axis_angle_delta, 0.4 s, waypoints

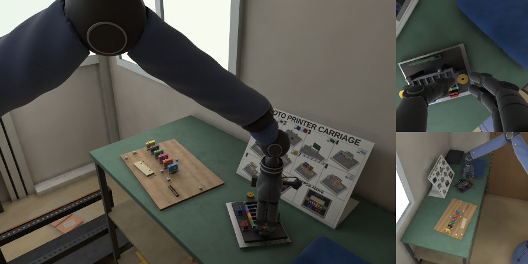R -187 -1038 83, -1 1 -100, -78 63 1, 27, tips 0 -26 177, 15 24 178, -15 24 178. Base. Camera -692 -567 736, 79 -39 -47, -45 -89 -1

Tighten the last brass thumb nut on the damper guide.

position: -0.1 0.3 -1.4; rotation: 0.00 -0.01 1.00 46.9; gripper: 2.7; index: 0.0 0.0 0.0; middle: 0.0 0.0 0.0
base: 0.0 0.0 0.0
